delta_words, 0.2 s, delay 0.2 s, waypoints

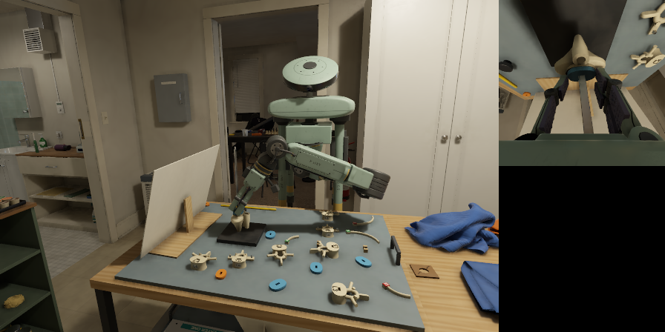R -51 373 932, -54 84 6, -27 -11 -96, 46. Base. Camera 1355, -1 24 97, 100 4 0

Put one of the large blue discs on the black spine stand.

R up 1 tipaway 0 open 13 B500500500
